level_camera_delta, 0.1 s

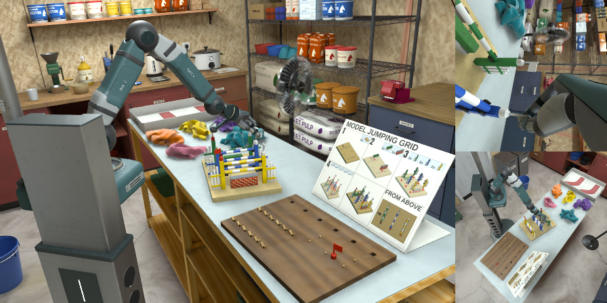R 86 495 1415, 68 72 -13, 26 -7 96, 0, tips 15 38 125, 17 51 125, 7 45 62. Base. Camera 684, -3 37 93, 100 7 0

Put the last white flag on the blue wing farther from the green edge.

R500500500t500495500i500503501m500500500 B500500500
